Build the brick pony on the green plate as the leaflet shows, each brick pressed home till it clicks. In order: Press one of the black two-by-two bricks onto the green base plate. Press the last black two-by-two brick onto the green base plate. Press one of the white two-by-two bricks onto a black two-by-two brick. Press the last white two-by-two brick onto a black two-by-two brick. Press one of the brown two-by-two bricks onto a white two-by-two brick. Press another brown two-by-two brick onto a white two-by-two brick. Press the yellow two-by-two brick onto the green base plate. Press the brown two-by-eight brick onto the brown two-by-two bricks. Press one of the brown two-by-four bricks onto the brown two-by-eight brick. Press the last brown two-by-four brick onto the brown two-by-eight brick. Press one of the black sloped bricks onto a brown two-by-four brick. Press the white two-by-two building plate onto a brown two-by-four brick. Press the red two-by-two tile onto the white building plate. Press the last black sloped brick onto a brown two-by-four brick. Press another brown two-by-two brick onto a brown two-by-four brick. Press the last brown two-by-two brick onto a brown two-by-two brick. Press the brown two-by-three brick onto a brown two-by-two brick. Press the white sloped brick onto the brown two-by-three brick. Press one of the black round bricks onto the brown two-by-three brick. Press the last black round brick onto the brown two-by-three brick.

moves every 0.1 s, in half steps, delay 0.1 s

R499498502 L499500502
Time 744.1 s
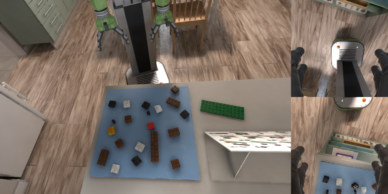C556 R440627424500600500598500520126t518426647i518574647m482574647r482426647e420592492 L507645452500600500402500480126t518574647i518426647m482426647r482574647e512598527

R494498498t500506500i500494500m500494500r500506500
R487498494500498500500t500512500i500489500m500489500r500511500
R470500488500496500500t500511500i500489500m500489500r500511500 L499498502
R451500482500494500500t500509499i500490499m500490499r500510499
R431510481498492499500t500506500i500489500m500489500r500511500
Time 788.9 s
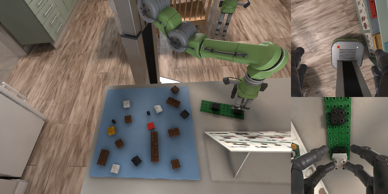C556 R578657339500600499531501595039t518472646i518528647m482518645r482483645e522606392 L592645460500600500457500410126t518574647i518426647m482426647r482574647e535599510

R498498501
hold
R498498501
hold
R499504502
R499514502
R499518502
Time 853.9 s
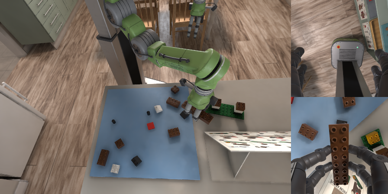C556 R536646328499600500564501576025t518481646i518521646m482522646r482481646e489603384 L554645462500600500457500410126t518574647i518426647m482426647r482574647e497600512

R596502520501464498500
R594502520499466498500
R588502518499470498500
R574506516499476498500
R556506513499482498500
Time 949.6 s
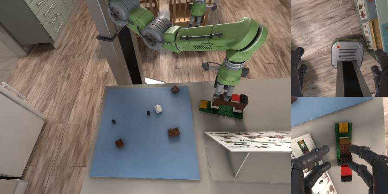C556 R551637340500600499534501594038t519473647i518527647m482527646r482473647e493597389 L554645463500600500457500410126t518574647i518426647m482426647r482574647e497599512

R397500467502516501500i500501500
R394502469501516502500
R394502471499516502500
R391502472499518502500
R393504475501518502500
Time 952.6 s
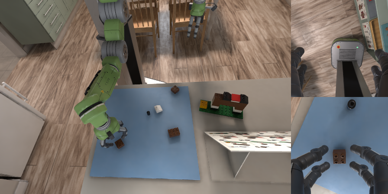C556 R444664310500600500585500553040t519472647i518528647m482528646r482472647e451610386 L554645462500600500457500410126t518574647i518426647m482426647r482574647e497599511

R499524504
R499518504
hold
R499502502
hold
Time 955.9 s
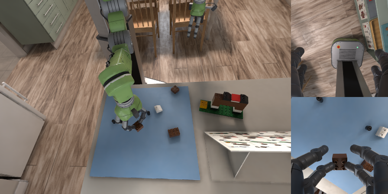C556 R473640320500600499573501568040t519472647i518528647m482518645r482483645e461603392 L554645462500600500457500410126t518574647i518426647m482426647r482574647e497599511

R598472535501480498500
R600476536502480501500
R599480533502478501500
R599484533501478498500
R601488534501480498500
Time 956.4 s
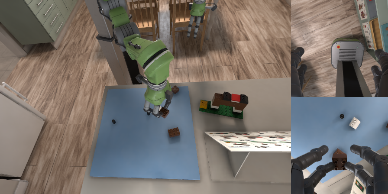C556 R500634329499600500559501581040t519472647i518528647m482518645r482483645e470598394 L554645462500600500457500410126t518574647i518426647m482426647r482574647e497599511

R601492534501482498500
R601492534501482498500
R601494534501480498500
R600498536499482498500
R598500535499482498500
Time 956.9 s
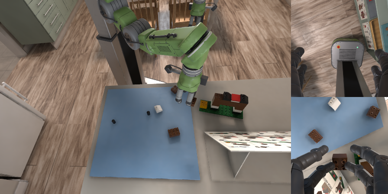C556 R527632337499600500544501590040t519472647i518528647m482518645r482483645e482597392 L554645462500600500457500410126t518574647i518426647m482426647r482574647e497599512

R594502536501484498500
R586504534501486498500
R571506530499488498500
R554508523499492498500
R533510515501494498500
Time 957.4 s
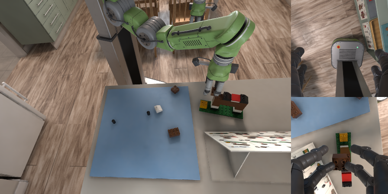C556 R550634346499600500531501595040t519472647i518528647m482518645r482483645e494597391 L554645462500600500457500410126t518574647i518426647m482426647r482574647e497599512

R514510508
R503506505
Re487464509
R498498501e487460509
hold
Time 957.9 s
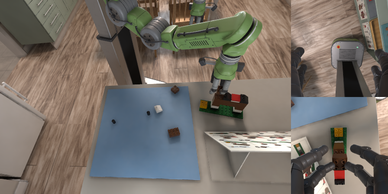C556 R554636347499600500530500596040t519472647i518528647m482518645r482483645e495598392 L554645463500600500457500410126t518574647i518426647m482426647r482574647e497599512

hold
hold
R498498499
hold
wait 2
R498510499
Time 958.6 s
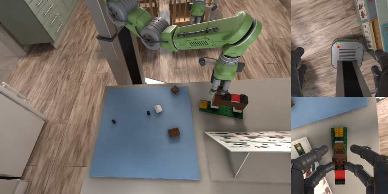C556 R554636347500600500530500596040t519472647i518528647m482518645r482483645e495598391 L554645463500600500457500410126t518574647i518426647m482426647r482574647e497599512

R496520499
R496524499
R498522501
R499516502
R499508502
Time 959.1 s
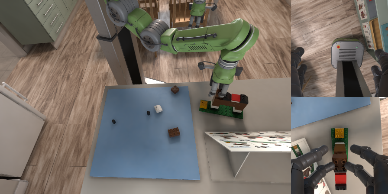C556 R553641347499600500530500595040t519472647i518528647m482518645r482483645e495601392 L554645462500600500457500410126t518574647i518426647m482426647r482574647e497599512

R499502502
hold
hold
hold
R498498501500498500500
R500500500
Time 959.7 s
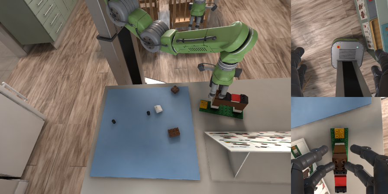C556 R554642347500600500529500596040t519472647i518528647m482518645r482483645e495601392 L554645463500600500457500410126t518574647i518426647m482426647r482574647e497599512

R500504500
R499506502
R497510503
R497518503
R498528501501500502500
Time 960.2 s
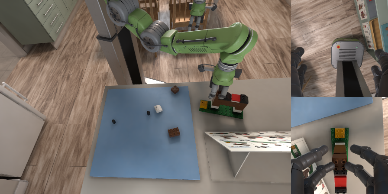C556 R554643346500600500529500596040t519472647i518528647m482517644r482482645e495602392 L554645463500600500457500410126t518574647i518426647m482426647r482574647e497599512

R498534501502500507500
R498536501
R498532501
R498518501503500503500
R498504501502500501500
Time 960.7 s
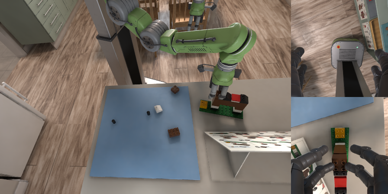C556 R554643347500600499529501596040t519472647i518528647m482518643r482482644e495602391 L553645463500600500457500410126t518574647i518426647m482426647r482574647e497600511

R498502501
hold
hold
hold
R497500503
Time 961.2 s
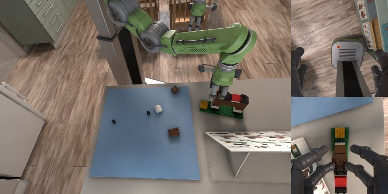C556 R554643346500600499529501596040t519472647i518528647m482518644r482482644e495602392 L554645463500600500457500410126t518574647i518426647m482426647r482574647e497599512

R497496503
R498492501
R498490501
hold
R497494503
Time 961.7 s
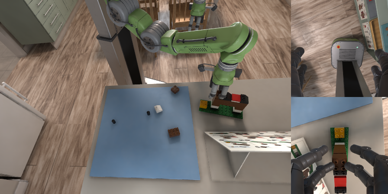C556 R554642347500600500529500596040t519472647i518528647m482517644r482482645e495601392 L554645462500600500457500410126t518574647i518426647m482426647r482574647e497599512

hold
hold
hold
R500502500
R502504501
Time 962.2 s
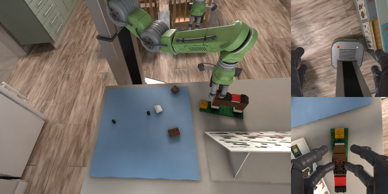C556 R554642347500600500529500596040t519472647i518528647m482517644r482482645e495601392 L554645463500600500457500410126t518574647i518426647m482426647r482574647e497599512

R500504500
R499506502
R498512501
R498516501
R497526503501498502500
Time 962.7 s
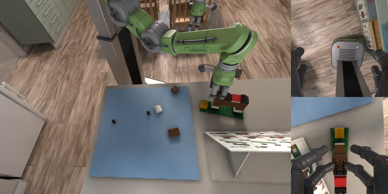C556 R554643346500600499529501596040t519472647i518528647m482518644r482482645e495602392 L554645463500600500457500410126t518574647i518426647m482426647r482574647e497599512

R498532501502498507500
R498528501
R498526501
R498512501502500501500
R498498501
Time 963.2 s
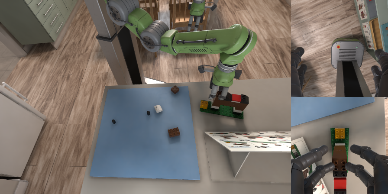C556 R554644346500600499528501596040t519472647i518528647m482518644r482482644e495602392 L554645463500600500457500410126t518574647i518426647m482426647r482574647e497600511

R498496501502500501500
R497498503500500500500
R495498505
hold
hold
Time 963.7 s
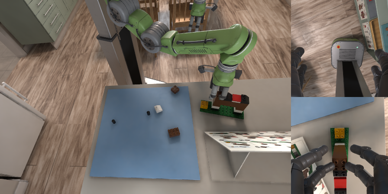C556 R554644346500600499529501596040t519472647i518528647m482518644r482483645e495602392 L554645463500600500457500410126t518574647i518426647m482426647r482574647e497599512

hold
hold
Rm500505500r500495500
Rm500510499r500491499
Rm500509499r500492498
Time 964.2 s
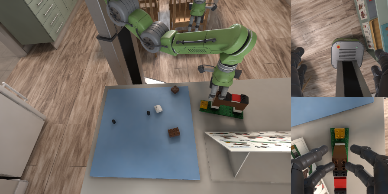C556 R554644346500600499529501596040t519472647i518528647m482519644r482482644e495602392 L554645462500600500457500410126t518574647i518426647m482426647r482574647e497599512

Rm500512501r500488501
Rm500506502r500493502
Rm500502502r500496503
Rm500499502r500500502
hold
hold
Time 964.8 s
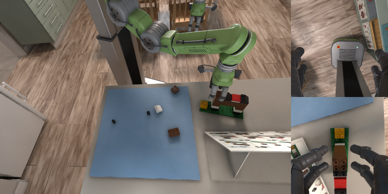C556 R554644346500600499529501596040t519472647i518528647m482530647r482470647e495602392 L554645463500600500457500410126t518574647i518426647m482426647r482574647e497599512

hold
R498488501500498500500m500498500r500502500
R495476503500496500500
R489466503500490500500m500499500
R482464505500480500500
R472474511500472500500
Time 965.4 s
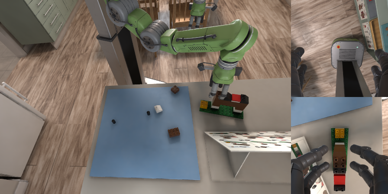C556 R553639347500600499523501597040t519472647i518528647m482528647r482472647e494600392 L554645462500600500457500410126t518574647i518426647m482426647r482574647e497599512

R462488517500466500500
R455496521500462500500
R452502524501462502500
R447506527501462502500
R443510532500462500500
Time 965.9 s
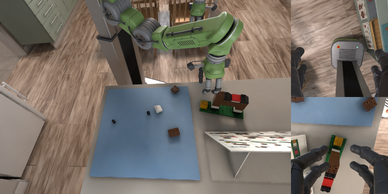C556 R542637351500600499490501600040t519472647i518528647m482528647r482472647e484600398 L554645463500600500457500410126t518574647i518426647m482426647r482574647e497599512

R438516537500462500500
R434522542501462502500
R429528547501462502500
R426536550501464502500
R430548549499466502500
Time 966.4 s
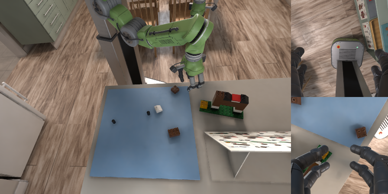C556 R525643362501600500456501590040t519472647i518528647m482528647r482472647e467605412 L554645463500600500457500410126t518574647i518426647m482426647r482574647e497599512

R437558547500470500500
R453560537502480501500
R471554523501488502500
R487540511
R495526505500498500500
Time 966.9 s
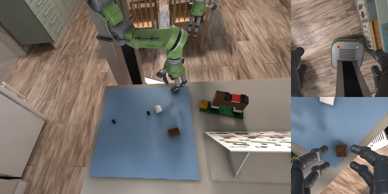C556 R512657371500600500439500579040t519472647i518528647m482528647r482472647e456612421 L554645463500600500457500410126t518574647i518426647m482426647r482574647e497599511

R498512501
hold
hold
R496510501
R496522501500502500500
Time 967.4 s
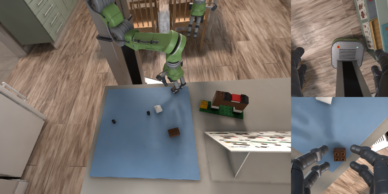C556 R512660371500600500439500579040t519472647i518528647m482528647r482472647e455613422 L554645463500600500457500410126t518574647i518426647m482426647r482574647e497599511

R498530499
R498530499
R498526499
R498518501
R498508501
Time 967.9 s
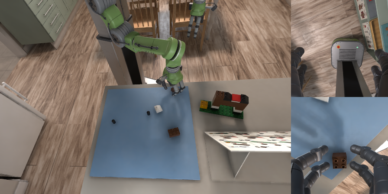C556 R511667371500600500439500580040t519472647i518528647m482528647r482472647e455615422 L554645463500600500457500410126t518574647i518426647m482426647r482574647e497599511

hold
hold
Rm500491500r500508500
Rm500486498r500514498
Rm500483495r500517495
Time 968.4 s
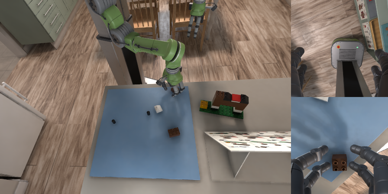C556 R511668371500600500440500580040t519472647i518528647m482521646r482479646e455615422 L554645463500600500457500410126t518574647i518426647m482426647r482574647e497599511

Rm500483494r500517494
Rm500484493r500516493
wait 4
R499492502
R500478500
R505458497500502500500
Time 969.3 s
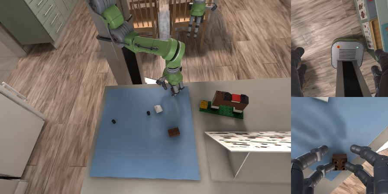C556 R511666371500600500439500580040t519472647i518528647m482518645r482483645e455615422 L554645463500600500457500410126t518574647i518426647m482426647r482574647e497599511

R508440492500504500500
R521424485500510500500
R532414476500516500500
R546414467500522500500
R557422460500528500500
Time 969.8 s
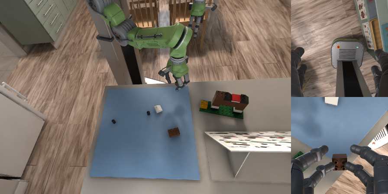C556 R519646366500600500449500586040t519472647i518528647m482518645r482483645e464607414 L554645463500600500457500410126t518574647i518426647m482426647r482574647e497599511

R564434455500532500500
R566442456500534500500
R563454459500536500500
R560462463500536500500
R556472470501536498500
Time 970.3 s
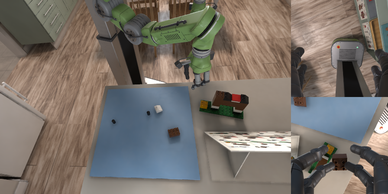C556 R536632354499600500479499598040t519472647i518528647m482518645r482483645e481597400 L554645462500600500457500410126t518574647i518426647m482426647r482574647e497599512

R553478473499536498500
R548486478498536499500
R543492481498536499500
R537498485499534498500
R532500490499532498500
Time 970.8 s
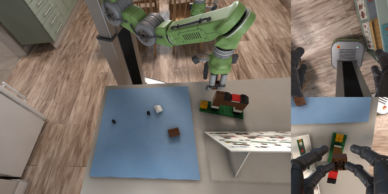C556 R549629348499600500512500599040t519472647i518528647m482518645r482483645e493594392 L554645463500600500457500410126t518574647i518426647m482426647r482574647e497599512

R524506496499528498500
R517510498499520498500
R508512500500512500500
R502512501500508500500
R499510502
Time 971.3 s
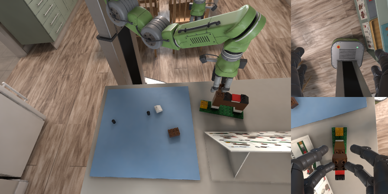C556 R554632347499600500529500596040t519472647i518528647m482518645r482483645e496597390 L554645463500600500457500410126t518574647i518426647m482426647r482574647e497599512

R499502502499500498500
Re492462508
Re492460506
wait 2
R498506499
R498516499
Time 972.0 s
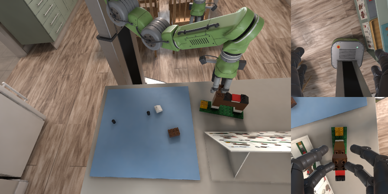C556 R554633347500600500529500596040t519472647i518528647m482518645r482483645e496598390 L554645463500600500457500410126t518574647i518426647m482426647r482574647e497599512

R499518502
R499514502
R499508502
R498504501
hold
